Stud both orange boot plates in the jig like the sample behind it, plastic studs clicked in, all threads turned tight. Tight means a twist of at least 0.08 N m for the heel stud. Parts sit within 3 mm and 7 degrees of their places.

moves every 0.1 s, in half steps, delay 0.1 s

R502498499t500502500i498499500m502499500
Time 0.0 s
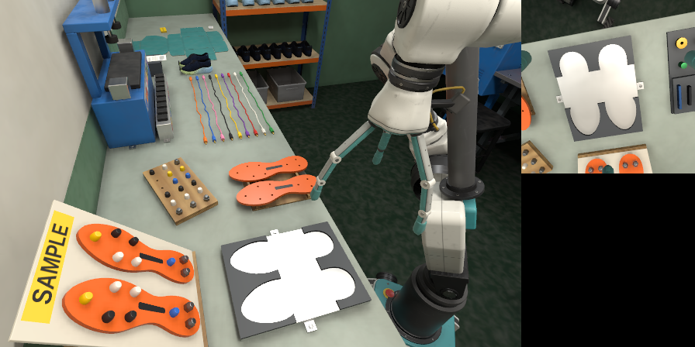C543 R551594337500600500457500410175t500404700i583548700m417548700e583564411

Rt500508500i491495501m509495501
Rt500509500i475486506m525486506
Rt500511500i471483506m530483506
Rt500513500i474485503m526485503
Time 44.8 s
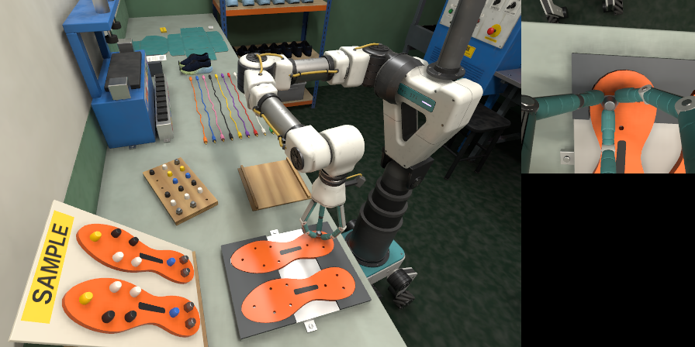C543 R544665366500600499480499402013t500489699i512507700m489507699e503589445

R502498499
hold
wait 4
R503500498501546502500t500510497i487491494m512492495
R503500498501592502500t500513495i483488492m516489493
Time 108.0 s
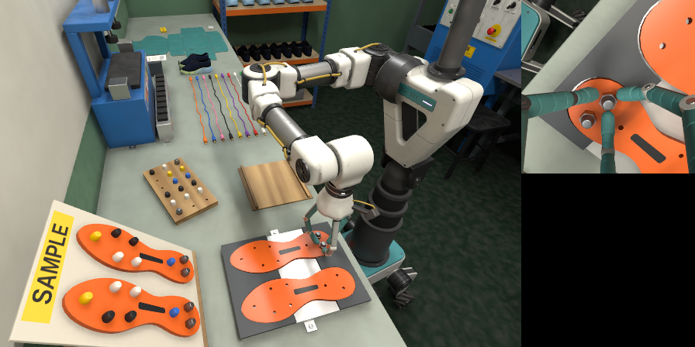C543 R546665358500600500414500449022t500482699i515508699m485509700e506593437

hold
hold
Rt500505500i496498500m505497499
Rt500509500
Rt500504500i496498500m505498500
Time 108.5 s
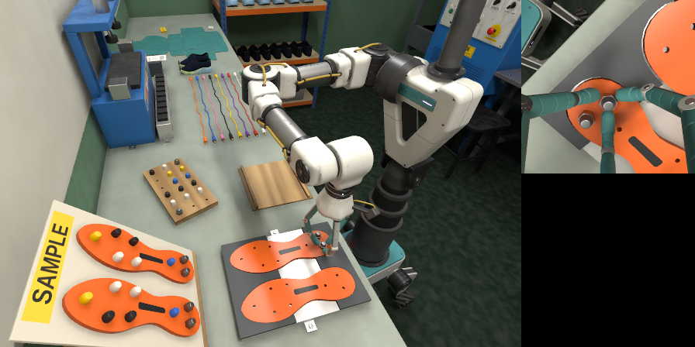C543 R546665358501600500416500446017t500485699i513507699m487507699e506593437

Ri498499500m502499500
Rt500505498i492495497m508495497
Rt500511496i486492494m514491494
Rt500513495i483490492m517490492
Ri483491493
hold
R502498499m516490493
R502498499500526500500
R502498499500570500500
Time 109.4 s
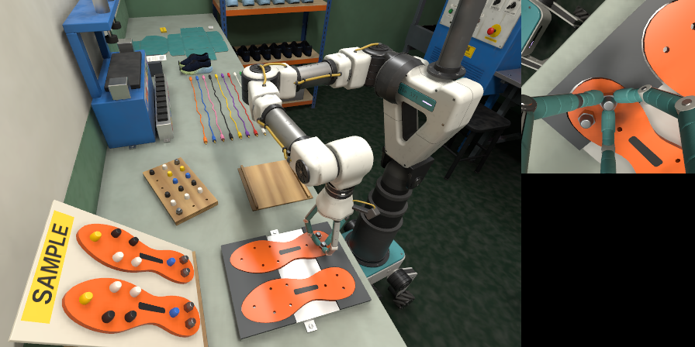C543 R546665358501600500416500446012t500488699i511506699m489507699e506593437

R502498499500610500500e500494500
R502498499501632502500
R503498501501638502500
R503498501501640502500
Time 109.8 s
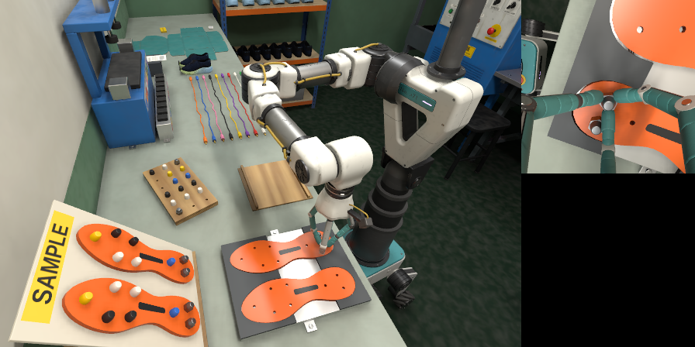C543 R546665357501600500400501496012t500488699i511506699m489507699e506592437

R503498501500642500500
R502498499500642500500
R502500499500642500500
R502500499500640500500
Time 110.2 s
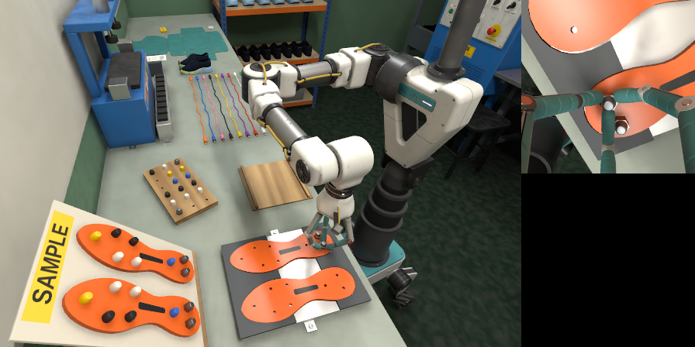C543 R546665358500600500430500572012t500488699i511506699m489507699e506592437

R502498499501640502500
R502498499501640502500
R502498499501640502500
R503498501500642500500
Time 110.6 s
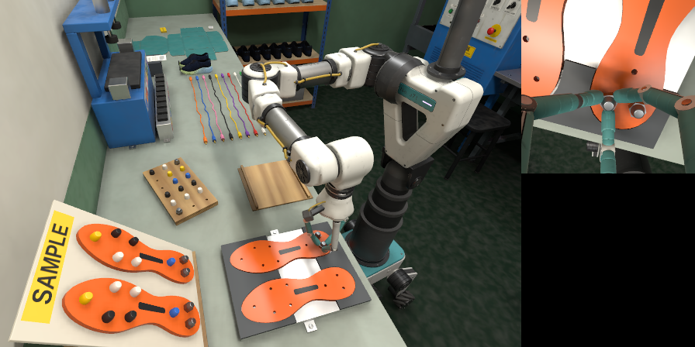C543 R546665358500600500507500600012t500488699i511506699m489507699e506592437

R503498501500642500500
R504498499500642500500
R503498498500640500500e500494500
R503498498500640500500
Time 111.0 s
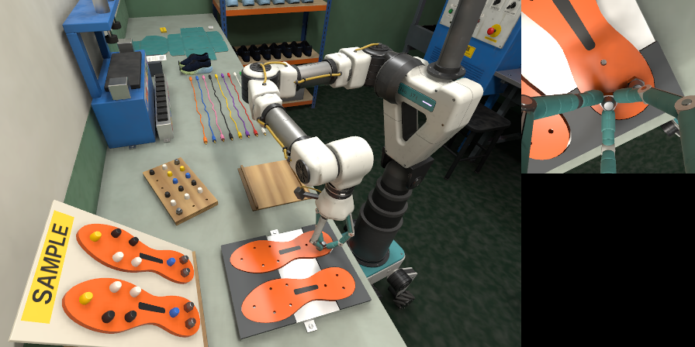C543 R546665358500600500579500561012t500488699i511506699m489507699e506592437

R502498499500640500500
R502498499500640500500
R502498499500616500500
R502498499500572500500
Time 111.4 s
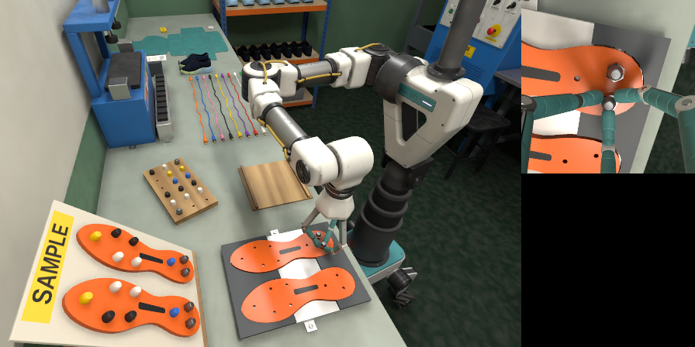C543 R546665358500600500598500483012t500488699i511506699m489507699e506591437

hold
Rt500511496i482492493m516489493
hold
hold
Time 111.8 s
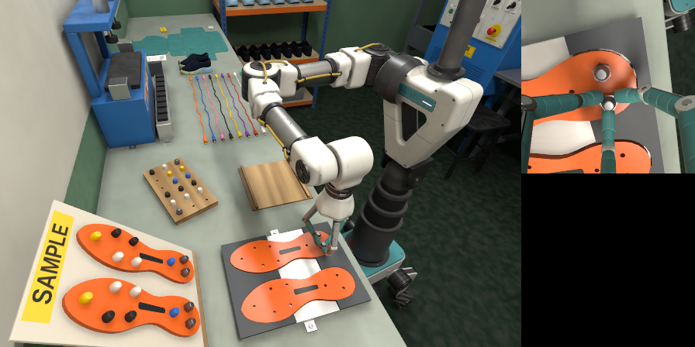C543 R546665357500600500588500453012t500488699i511507699m489507699e506591437

Rt500506498i491496497m508495497
Rt500501500i500499500m501500500
Rt500499500i501500500m499501500
Rt500498500i501501500m499501500
Rt500498500i502501500m499501500
Rm499501500
hold
Rt500498500m499501500
Ri501500500m499500500
Rm499500500
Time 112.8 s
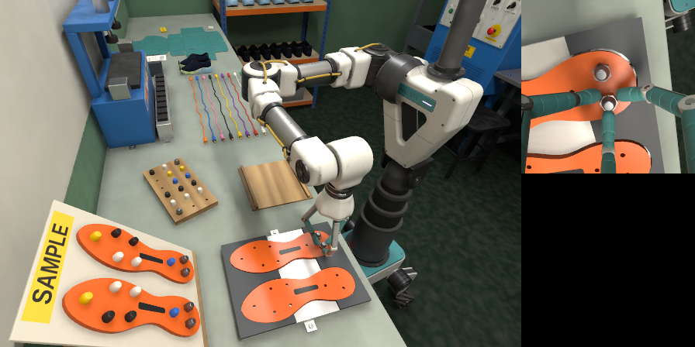C543 R546665357500600500588500453020t500484699i514508699m486509700e506591437

R504496499501492502500m499500500
R504488499501478502500t500499501
R504486499500446500500
R502488499500408500500i500501500
